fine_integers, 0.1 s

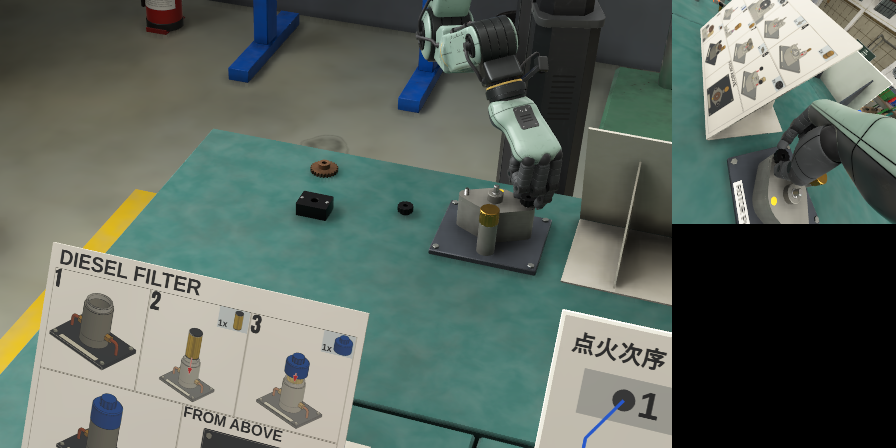R -29 399 92, -1 2 -100, -44 90 2, 9, tips 14 37 149, 25 76 150, 8 54 84, -13 50 74. Base. Camera 312 1957 1099, -1 -82 -57, -100 0 2
-2917,39914,9216,7166,-30577,-297,945,1390,3659,14931,2490,7614,15016,817,5414,8352,-1339,4984,7450,0,0,0

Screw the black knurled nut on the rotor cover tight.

-2922,39903,9274,7157,-30584,-289,0,2089,4266,14678,2098,7259,14866,815,5409,8314,-1342,4982,7460,9,0,-4
